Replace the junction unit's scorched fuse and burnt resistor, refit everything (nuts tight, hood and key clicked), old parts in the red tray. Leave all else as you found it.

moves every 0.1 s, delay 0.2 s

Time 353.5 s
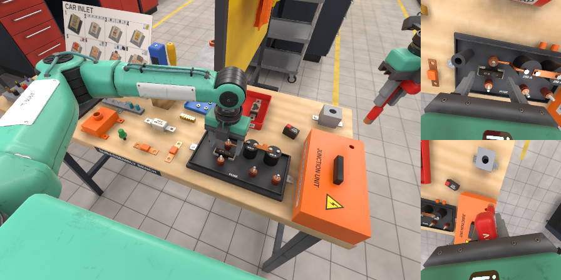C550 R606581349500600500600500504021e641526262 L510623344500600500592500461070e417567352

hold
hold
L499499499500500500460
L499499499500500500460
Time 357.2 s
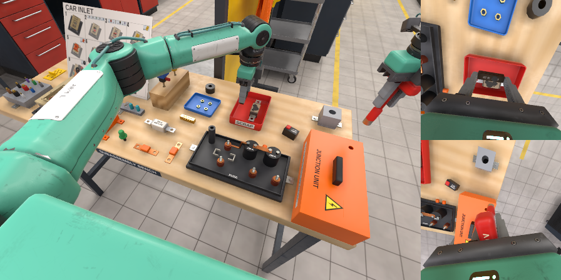C550 R606582349500600500600500504021e641526262 L529616398500600500538500593059e446561355

L499511499
L499510499
L499510499
L499509499
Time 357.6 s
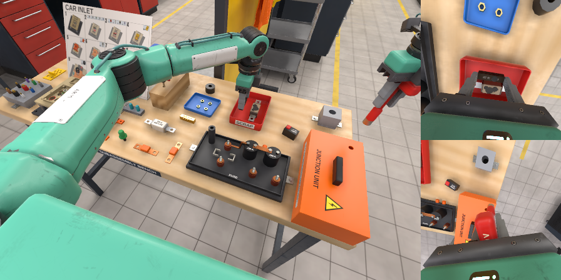C550 R606582349500600500600500504021e641526262 L530622398501600501538499593059e446565354

L499509499
L499509499
L499509499
L499508499
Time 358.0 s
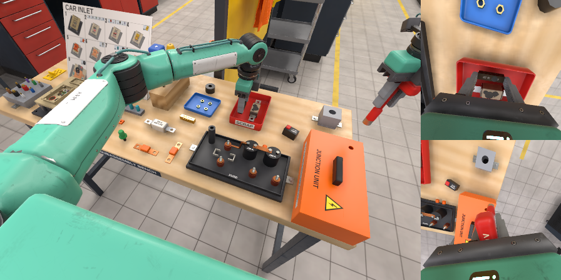C550 R606582349500600500600500504021e641526262 L529627398501600500538499593059e446568354

L499505498
hold
hold
hold
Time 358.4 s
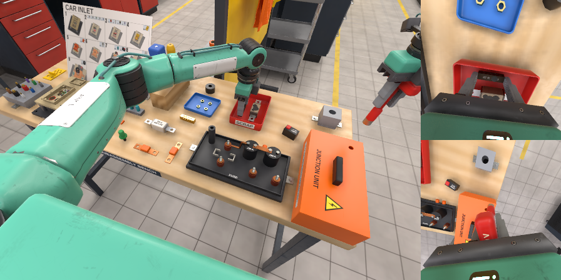C550 R606582349500600500600500504021e641526262 L530630398501600500538499593059e446569354

L499499499500500500511
hold
hold
hold
hold
